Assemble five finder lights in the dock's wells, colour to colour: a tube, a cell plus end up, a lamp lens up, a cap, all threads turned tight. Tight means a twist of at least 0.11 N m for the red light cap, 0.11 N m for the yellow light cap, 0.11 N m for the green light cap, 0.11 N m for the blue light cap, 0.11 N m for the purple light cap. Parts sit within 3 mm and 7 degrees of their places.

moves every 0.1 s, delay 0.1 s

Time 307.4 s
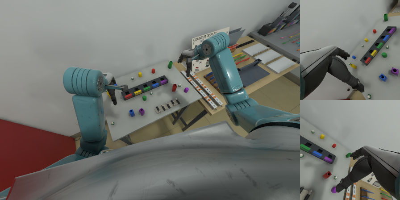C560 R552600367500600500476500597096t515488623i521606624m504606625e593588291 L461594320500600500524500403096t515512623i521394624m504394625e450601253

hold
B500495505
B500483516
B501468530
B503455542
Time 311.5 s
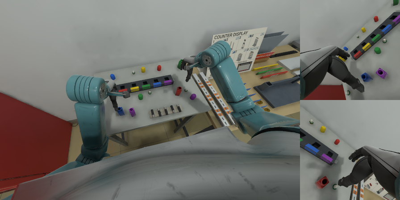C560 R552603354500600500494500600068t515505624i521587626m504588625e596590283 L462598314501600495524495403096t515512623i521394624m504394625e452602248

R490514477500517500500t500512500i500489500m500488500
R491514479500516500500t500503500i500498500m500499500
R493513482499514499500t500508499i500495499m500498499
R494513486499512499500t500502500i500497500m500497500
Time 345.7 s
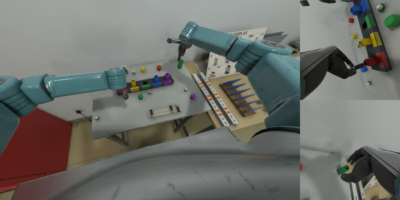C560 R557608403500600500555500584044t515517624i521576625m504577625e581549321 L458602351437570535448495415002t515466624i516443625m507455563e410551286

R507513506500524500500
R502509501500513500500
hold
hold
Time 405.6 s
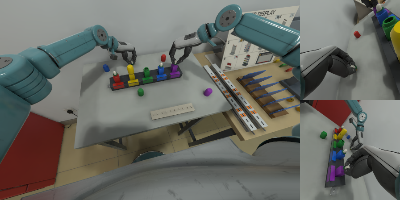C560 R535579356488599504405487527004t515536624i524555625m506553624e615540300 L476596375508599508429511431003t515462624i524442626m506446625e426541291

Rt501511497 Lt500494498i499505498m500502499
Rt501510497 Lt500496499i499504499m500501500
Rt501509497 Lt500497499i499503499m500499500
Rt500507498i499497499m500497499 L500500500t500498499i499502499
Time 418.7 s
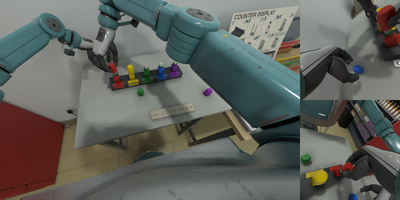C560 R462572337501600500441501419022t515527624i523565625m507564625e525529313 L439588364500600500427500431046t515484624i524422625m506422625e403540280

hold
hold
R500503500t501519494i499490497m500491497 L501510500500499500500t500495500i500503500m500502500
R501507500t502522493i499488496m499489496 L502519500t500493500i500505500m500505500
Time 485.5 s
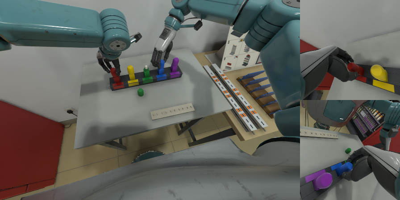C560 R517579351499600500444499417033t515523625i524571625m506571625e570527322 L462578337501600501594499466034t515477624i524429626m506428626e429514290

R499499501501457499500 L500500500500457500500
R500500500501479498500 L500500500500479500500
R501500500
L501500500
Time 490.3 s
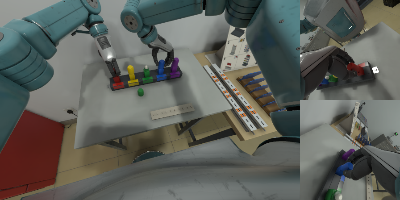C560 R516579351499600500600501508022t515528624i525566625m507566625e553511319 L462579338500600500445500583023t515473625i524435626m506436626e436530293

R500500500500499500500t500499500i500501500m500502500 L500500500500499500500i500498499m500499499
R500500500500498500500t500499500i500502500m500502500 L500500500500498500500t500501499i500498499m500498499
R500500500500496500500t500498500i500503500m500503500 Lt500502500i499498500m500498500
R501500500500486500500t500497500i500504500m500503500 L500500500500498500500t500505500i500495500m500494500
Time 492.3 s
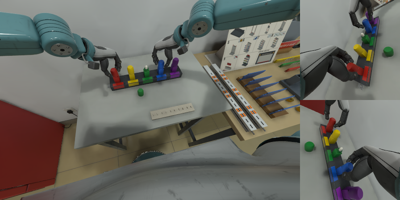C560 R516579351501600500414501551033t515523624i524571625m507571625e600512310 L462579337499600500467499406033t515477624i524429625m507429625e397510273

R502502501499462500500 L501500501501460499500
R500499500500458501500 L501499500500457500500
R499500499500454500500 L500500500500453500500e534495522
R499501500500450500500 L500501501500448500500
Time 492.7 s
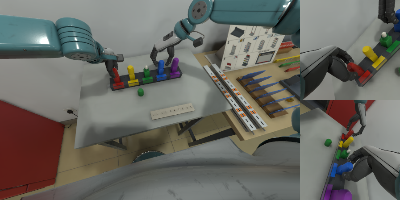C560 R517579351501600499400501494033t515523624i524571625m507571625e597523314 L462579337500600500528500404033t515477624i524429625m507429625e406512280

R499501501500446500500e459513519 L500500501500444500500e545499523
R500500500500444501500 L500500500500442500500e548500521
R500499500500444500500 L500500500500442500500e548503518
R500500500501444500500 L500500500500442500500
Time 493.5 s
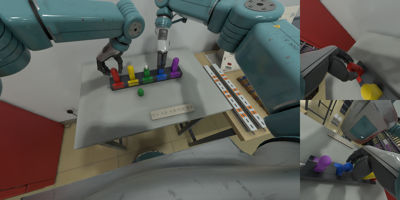C560 R517579351499600500487499401033t515523624i524571625m507571625e560528323 L462578337500600500599500515033t515477624i524429625m507429625e437518292

hold
R499501501501500499500
hold
R500500500t500503500i500497500m500497500 Lt500497500i500503500m500503500
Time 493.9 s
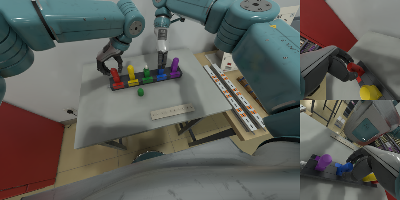C560 R517579351500600500488500401033t515523624i524571625m507571625e559528323 L462578337500600500599500515033t515477624i524429625m507429625e437518292

R500500500501501500500t500505500i500495500m500495500e502496500 L500501500500501499500t500495500i500505500m500505500
R500500501501502500500t500505500i500495500m500495500 L500501500500502499500i500505500m500505500
R499500501t500504500i500495500m500495500 Lt500496500i500505500m500506500
Rt500501500i500499500m500499500 Lt500501500i500500499m500503500
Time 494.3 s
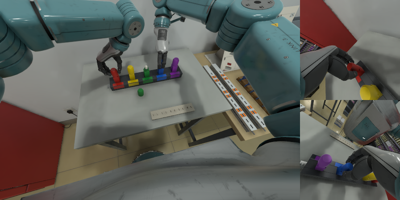C560 R516579352500600501486501401025t515526625i524566626m507566626e560527323 L462579337501600500599499514025t515474625i524434626m507434626e436518292

R500500500500501500500t501509498i499496499m500496499 L500500500500501500500t501492498i499504499m500504498
R500500500500504500500t502519495i499492498m499493497 L500501500500504500500t502482495i499508498m499507497
R500500500500511500500t502524492i498489496m499489495 L500500500500511500500t502479494i499509498m499508497e496491498
R500500500500521500500 L500500500500521500500i499509497m500508496e491483495
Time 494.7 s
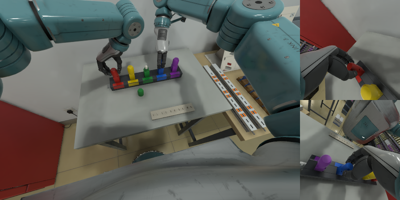C560 R516579351501600501475501403022t515528624i524565625m506566625e562527323 L462579337501600500600499502022t516471624i524434625m506435625e435517292

R501501500500537500500t501516495i499491497m500491496 L500500500500536500500t501480494i498511497m500510496
R501501500500551500500i499491498m500491497e555497493 L500500500499549500500
R501500500500558500500t502518495i499490498m500490497 L500500500499555500500t501478493i498511497
R501500500500560500500t502521493i498489497m499489496 L500500500500555500500i499512497m500510496
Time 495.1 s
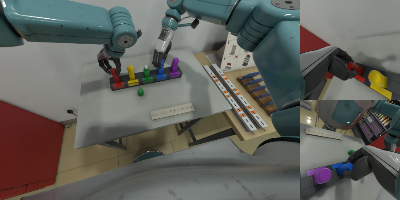C560 R516579352502600501424502435022t515528624i524565625m506566625e581526320 L462579337500600499584499446021t516472624i524435625m506435625e424510287

R500500500500559501500t503523492i498488496m499488495e553490480 L500500500500554500500
R500501500500557501500 L500500499500553500500
R500500500500551501500e529477482 L500500499500548500500
R500500500500544501500 L500500500500541500500
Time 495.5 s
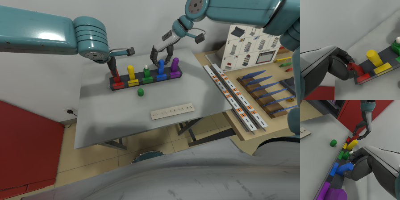C560 R516579351502600499401502510022t514528624i524564625m506566625e598520313 L462579337499600500524500403021t515472624i525435625m507435625e406510279

R501500500501539500500e506470490 L500500500499537500500
R501501500500537500500 L500501500499535500500
R500501499500537500500e499486497 L499500501500534499500
R500501499500537500500e499503502 L499501500500534500500e490506493
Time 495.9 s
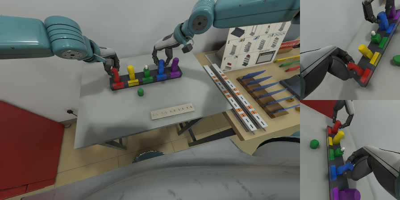C560 R517579351501600499420502560022t514528624i524564625m506566625e600510309 L462579337499600500473499404021t515472624i525435625m507435625e397513273

R500500501500538500500e497515506 L499501500500535500500
R500500501500540501500 L500500500500537500500
R500500501500541501500 L499500500500538500500e496514500
R500500501500542500500e472499513 L499500500500540500500
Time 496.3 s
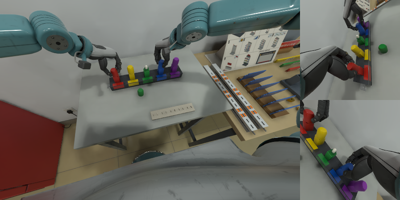C560 R517579351500600499464501593022t514528624i524564625m506566625e596513312 L462579337499600500429499430021t515472624i525435625m507435625e394517272

R500500501500544500500 L500500501500542500500
R499501501500547500500 L501501500500545501500
R500500500500552499500e452493513 L500500500500550501500e525521522
R500500500500556499500e447492510 L500500500500554500500
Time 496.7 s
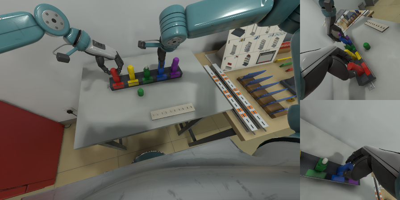C560 R516579351499600498531502595022t514528624i524564625m506566625e580513318 L462579337498600500401499487021t515472624i525435625m507435625e399527278

R500500501501559499500 L500501501500556500500
R500501500500559499500e450499504 L500501501500557501500
R500500500500559499500e452491498 L500501500500557501500
R500500500501555500500e459492496 L500500500500553501500
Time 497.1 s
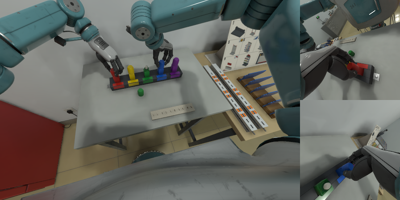C560 R516579351499600499592501539022t514528624i524564625m506566625e559511320 L462579337500600501422500563021t515472624i525435625m507435625e422530290

R500500500501535500500 L500500500501534501500
R500500500500514500500
hold
hold
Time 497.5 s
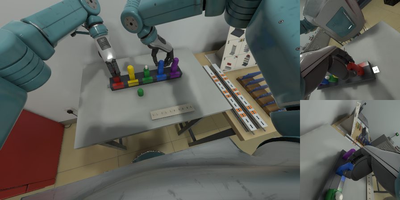C560 R516579351499600500600501508022t514528624i524564625m506566625e553511320 L462579338501600501444499583021t515472624i525435625m507435625e434530293

L500500500500500501500
hold
R500500500500499500500t502512497i499494498m500494498 Lt501488497i498506498m500505498
Rt499500500i500499500m500499500 L500500500500499500500t499500500i500501500m500501500
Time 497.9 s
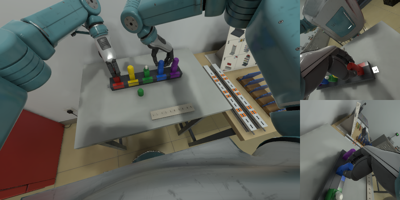C560 R516579351499600500600501509023t514528624i524565625m506566625e553511320 L462579338500600501444499583022t515472624i524435625m507435625e434530293

R500500500500498500500t500499500i500501500m500501500 L500500500500498500500t500501500i500499500m500499500
Rt500499500i500502500m500502500 Lt500501500i500498500m500498500
R500500500500498500500t500499500i500502500m500502500 L499500500500498500500t500501500i500498500m500498500
R500500500500496500500t500498500i500503500m500503500 L500500500500496500500t500502500i500497500m500497500
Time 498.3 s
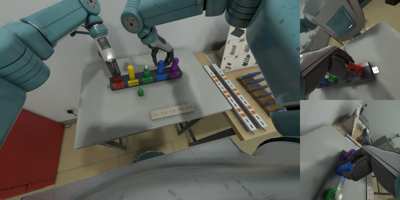C560 R516579351499600500599501511027t514526624i524567625m506568625e553511319 L462579338500600501442499582026t515474625i525433626m507433625e433530293

R500500500500482500500t500496500i500503500m500503500 L500501500500483500500t500504500i500495500m500496500
R501500500500460500500t500497500i500503500m500502500 L499501500500462500500i499497500e449500487
R500500499500445500500t501498500e534483496 L499500500500447500500t500502500
R500499499500440500500t501500500 L499498499500442500500
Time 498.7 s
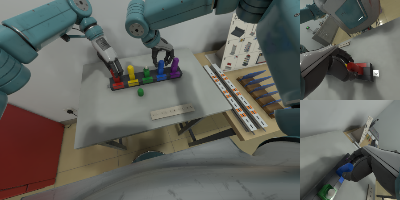C560 R516580351499600500582501557033t514523624i524570625m506571625e562507319 L462580338498600501412498547034t515478624i524429626m507429625e416530288

R500499499500440501500 L500499499501442499500
R501501500499441501500e551496491 L500500500501443499500e452488469
R501501500500445500500 L501499500501447498500
R501500500500452500500 L501499499501454498500e480471480
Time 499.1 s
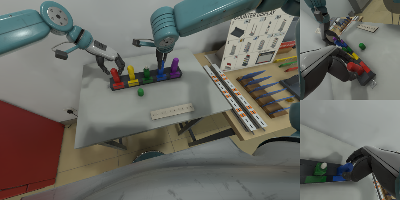C560 R516579351500600499511501599033t515523624i524570625m506571625e582504315 L462579337497600500405498469034t515478625i524429626m507429625e397524276

R500499500500457500500 L501499499501459498500
R500500500500459500500e531506489 L500499499500461499500e502462491
R500501500500461501500 L500500500499462499500
R501500501499462501500 L501500500500463499500e506485500
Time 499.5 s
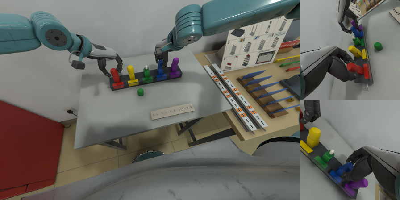C560 R516579351500600499447501585033t515523624i524570625m506571625e595507311 L462579337499600500442499419034t515478625i524429626m507429625e396510272

R501500500499462500500 L501500500500464500500e502505504
R500500501500463500500 L499500501500464500500
R500499501501463500500 L500499501501465499500
R500500500500463500500 L501499500501465500500
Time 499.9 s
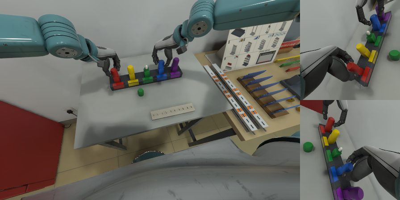C560 R517579351501600499415501552033t515523624i524570625m506571625e600511309 L462579337499600499483499401034t515478625i524429626m507429625e399510274

R500500500500462500500 L501500501500463500500
R500501500500459500500 L500500501500461500500e528494517
R500500500500456500500 L500500500500460500500
R499500500500450500500 L500500500500454500500e537497519
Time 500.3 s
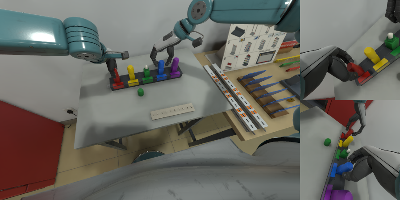C560 R517579351502600500400502497033t515523624i524570625m506571625e597521313 L462579337499600499537500407034t515478625i524429626m507429625e409509281

R499501500500443500500 L500501500500446500500
R499501501500439501500 L501500501500442500500
R500500500500438500500e439507516 L501500500500442500500e544511517
R500500500500438500500 L500500500500442500500
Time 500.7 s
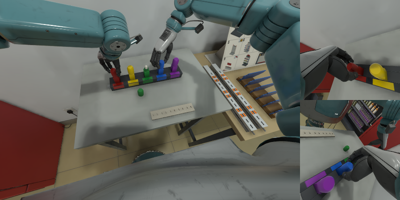C560 R516579351500600500436500423033t515523624i524570625m506571625e576527321 L462579337501600499593499462034t515478625i524429626m507429625e427512289

R500499500501441499500 L500500500501445500500e534522512
R499500500500461499500 L500501500500464501500
R500499501501484498500 L500501500500485501500
hold
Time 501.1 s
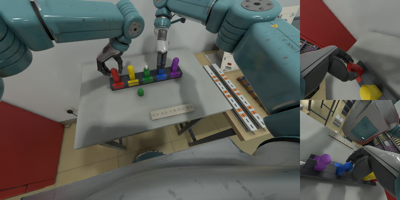C560 R516579351500600500488500401033t515523624i524570625m506571625e559528323 L462579337500600500599500515034t515478625i524429626m507429625e437518292

hold
hold
R500500500500500500500
R500500500t500502500i500498500m501498500 Lt500497500i500503500m500503500
Rt500505500i500495500m501495500 Lt500494500i500506500m500505500
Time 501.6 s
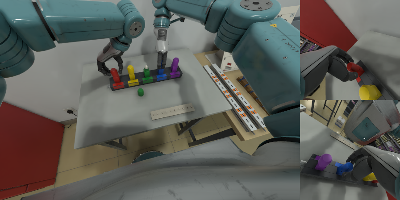C560 R516579351500600501488501401033t515523624i524570625m506571625e559528323 L462579337500600500599500515034t515478625i524429626m507429625e437518292

R500501501500501500500i500495500m500495500 Li500506500m500505500
R500500501500502500500t500504500i500495500m500495500 L499500500500501500500t500495500i500506500m500505500
Rt501500500i500499500m500499500 L499499500500502500500t501500500i500501500m500506500
R500500500500501500500t501508498i499496499m500496498 Lt501495499i499504499m500502499
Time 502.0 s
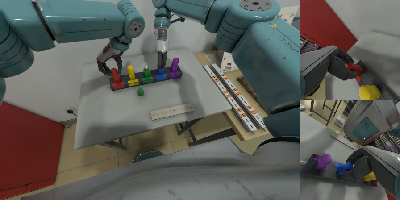C560 R516579352500600501486501401025t515526624i524566626m507566626e559528323 L462579337500600500599500514025t515474625i524434626m507434626e436518292

R500500500500503500500t502517495i498492498m499493497 Lt501485496i499507498m499505498
R500500500500510500500t502523492i498489496m499490495e510497500 L500500500500501500500t502477493i499511497m499507496
R500500500500520500500t502522493 L500500500500503500500m499508496
R500500500500536500500i498488496m500489496 L500500500500510500500t501478493i498512496m500510496e495491497
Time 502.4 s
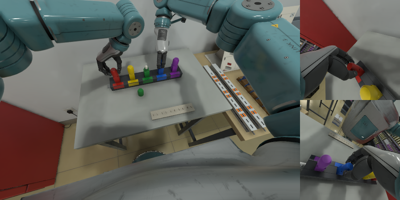C560 R516579352501600501472501404021t515529624i524565625m506565624e564527323 L462579337500600500599500512021t515472624i525435626m506435625e436518292

R501500500500549501500 L500499500500520500500i498513496
R501500500500557501500t503522493e562496488 L500499500500535500500
R501500499500559500500 L500500500500547500500t502477493
R500500499500558500500e553488480 L499500499500553500500t502476492i497513496m499511496
